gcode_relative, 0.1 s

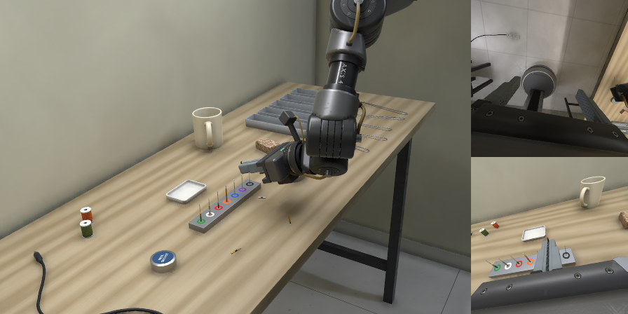R 462 -631 73, 7 -93 -37, -100 -8 0, 2. L 510 -53 366, 0 0 -100, 0 -100 0, 110. Camera 1218 -20 562, -69 -58 -43, -63 78 -5

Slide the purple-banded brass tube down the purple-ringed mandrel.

T1 G91 G1 X0.3 Y0.4 Z-1.0 A0.0 B0.0 C0.0 S0.0
